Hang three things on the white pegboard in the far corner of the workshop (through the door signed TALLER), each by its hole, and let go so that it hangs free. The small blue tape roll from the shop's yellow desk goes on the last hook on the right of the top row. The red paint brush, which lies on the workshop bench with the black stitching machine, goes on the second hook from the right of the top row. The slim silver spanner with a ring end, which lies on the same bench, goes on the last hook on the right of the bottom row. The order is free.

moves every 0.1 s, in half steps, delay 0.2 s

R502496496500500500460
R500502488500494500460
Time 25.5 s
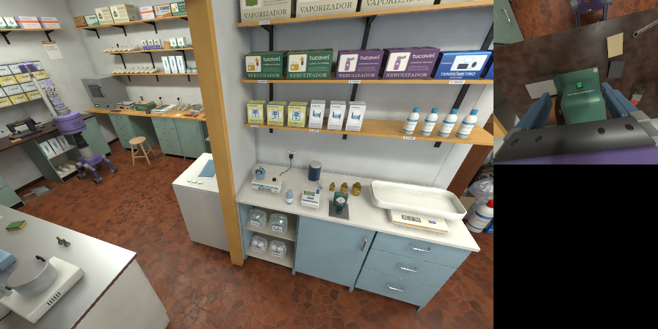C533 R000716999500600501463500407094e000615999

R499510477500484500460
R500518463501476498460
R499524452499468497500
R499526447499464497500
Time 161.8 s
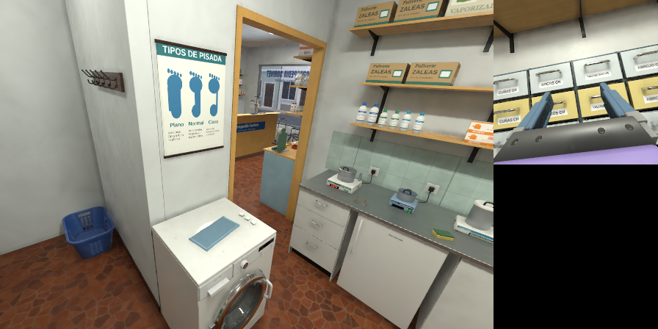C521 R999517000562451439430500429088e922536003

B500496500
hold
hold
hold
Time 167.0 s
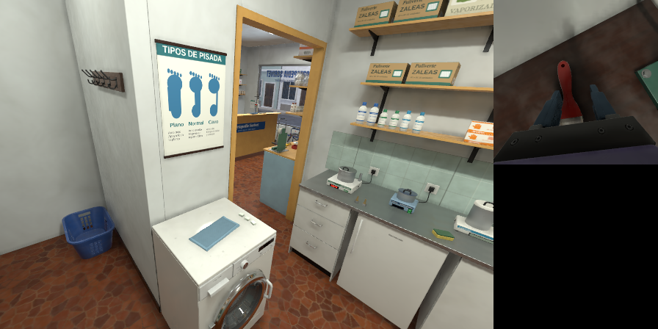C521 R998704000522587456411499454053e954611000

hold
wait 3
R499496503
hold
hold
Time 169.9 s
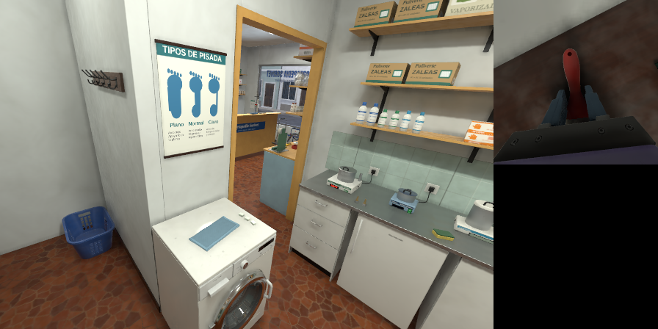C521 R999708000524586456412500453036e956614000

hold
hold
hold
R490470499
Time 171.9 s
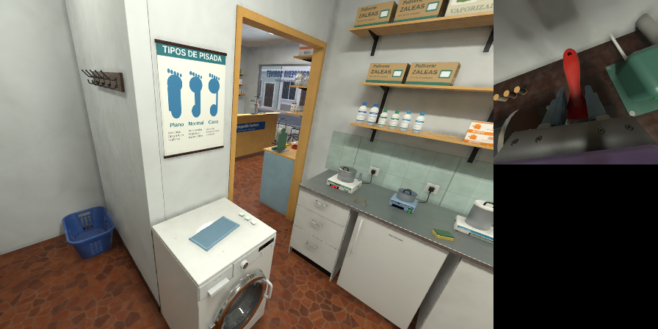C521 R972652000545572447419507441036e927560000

R545440566494498499500
R540444560494498499500
R537448560496498498500
R535450561494500499500
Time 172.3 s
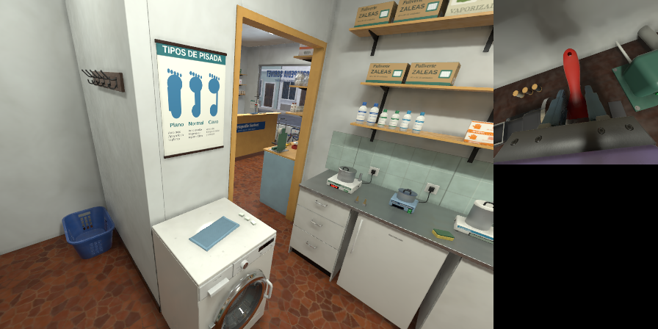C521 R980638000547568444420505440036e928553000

R537446567494500499500
R537444571494498499500
R533448569493498497500
R533450569493498497500
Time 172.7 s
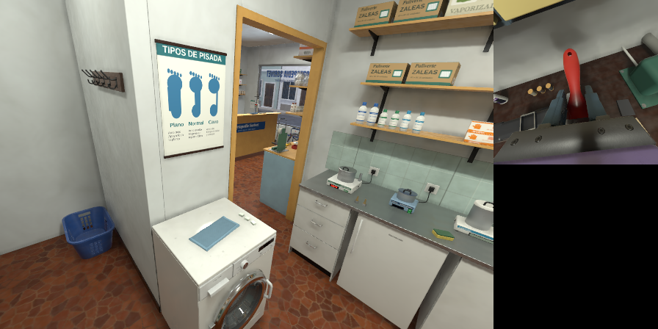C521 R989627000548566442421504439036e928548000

R535450572496498498500
R534448573496498498500
R533446572495498496500
R530446571493498497500
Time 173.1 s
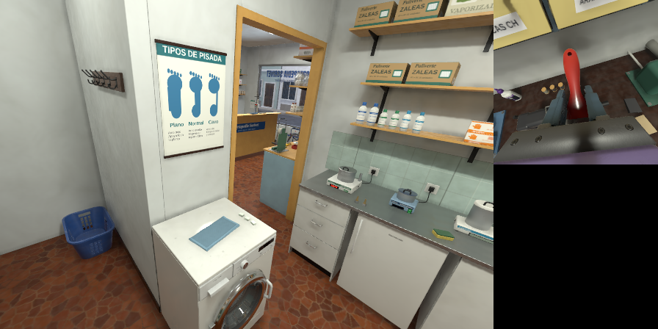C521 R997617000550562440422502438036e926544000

R526448569493496497500
R525450562495496496500e490484530
R526446564495498496500e491480520
R527442566494498494500e492482521
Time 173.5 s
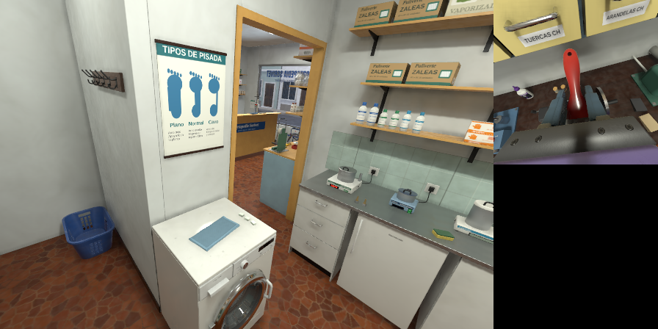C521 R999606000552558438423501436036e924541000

R528438572492496495500e496486531
R528432579492496495500e497484533
R530428583491498494500e499484533
R527432582491498494500e502488534
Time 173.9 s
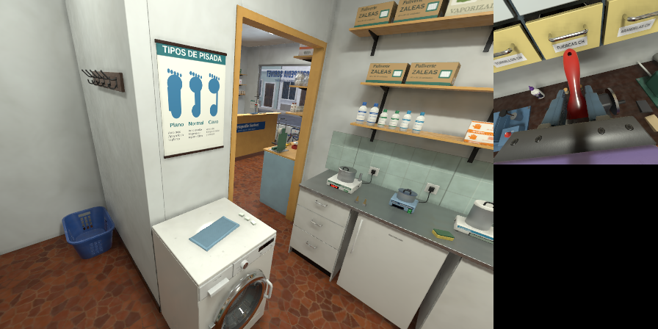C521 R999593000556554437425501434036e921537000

R526432583491496494500e504490533
R521430583493496493500e503490531
R518428583493496493500e504492533
R516432579491496494500e507494534
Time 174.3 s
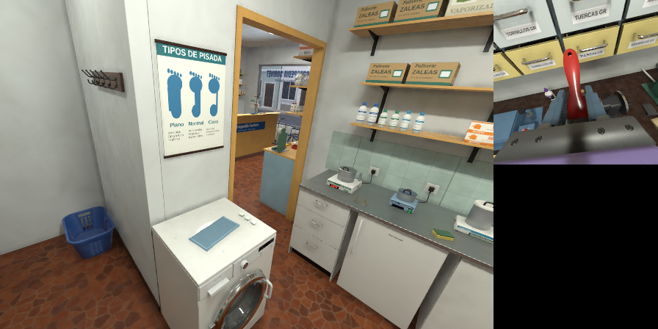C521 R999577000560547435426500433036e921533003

R511444566494496494500e509496530
R505462546495498496500e508498521
R502480522
hold
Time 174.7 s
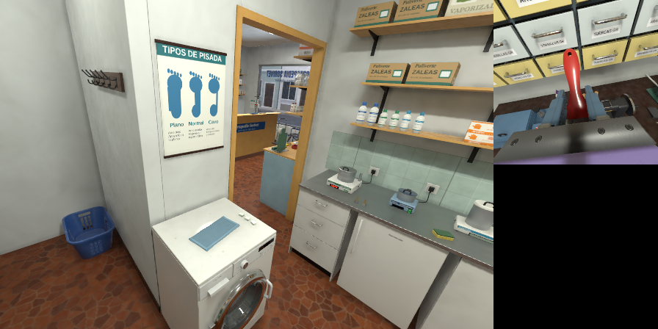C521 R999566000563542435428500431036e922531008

hold
hold
hold
hold
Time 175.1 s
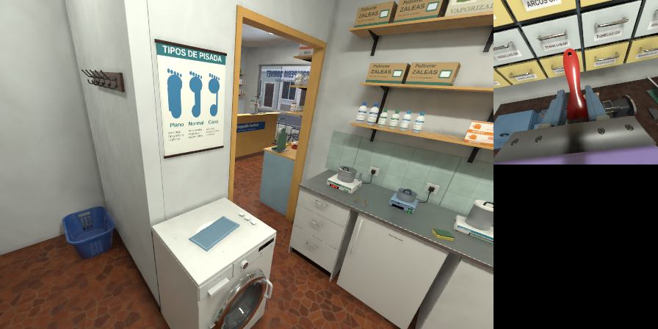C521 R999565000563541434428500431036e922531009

R494496499
R493496497
hold
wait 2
R496494500
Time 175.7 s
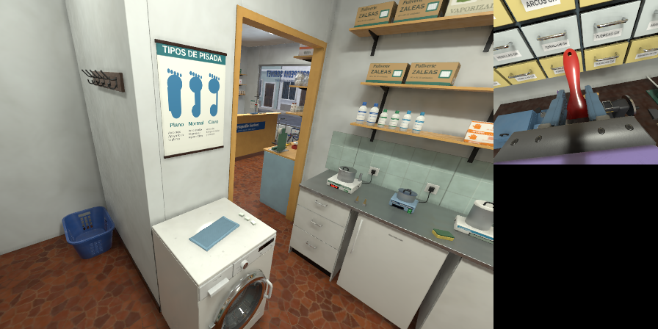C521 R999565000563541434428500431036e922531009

R496488500e502494503
R496478500e504484502
R496468500e504472502
R496458500e504464502
R496450500e504460502
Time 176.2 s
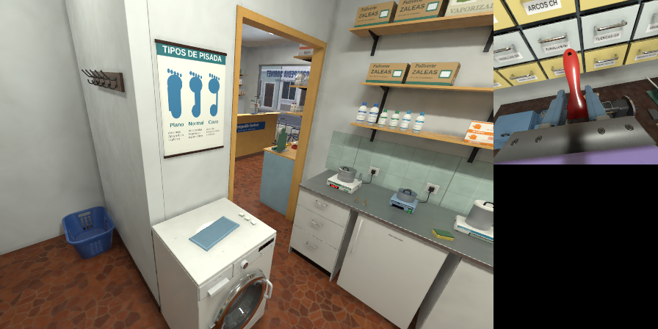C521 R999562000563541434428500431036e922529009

R496444500e504458502
R496450500e502460503
R496456500e502462503
R496458500e504462502
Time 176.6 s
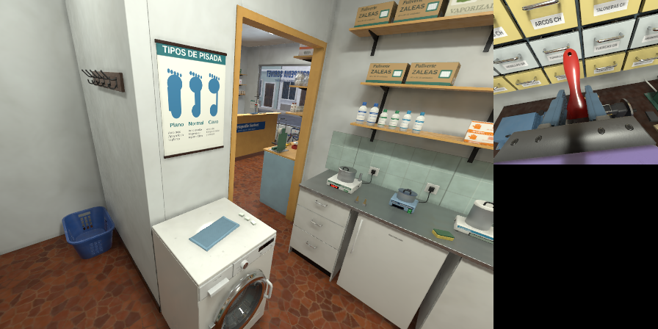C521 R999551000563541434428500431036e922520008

R496456500e504462502
R496456498e502462503
R496454498e502460503
R496454500e502460503
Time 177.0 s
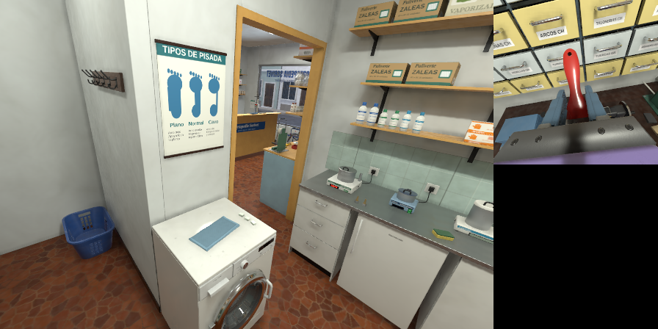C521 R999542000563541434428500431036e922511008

R496456500e503462505
R496456500e503462505
R496456500e504460502
R496454500e504460502
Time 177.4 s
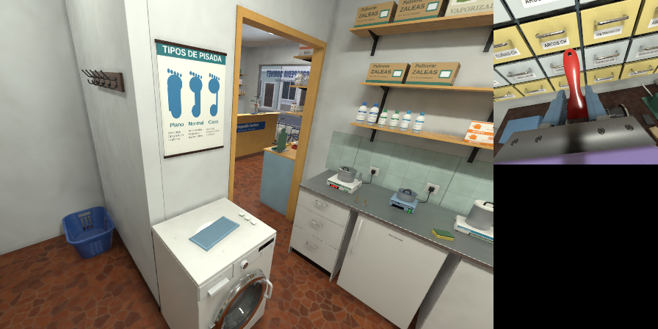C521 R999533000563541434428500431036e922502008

R496456500e504460502
R496454500e504460502
R496454500e502460503
R494454499e502460503
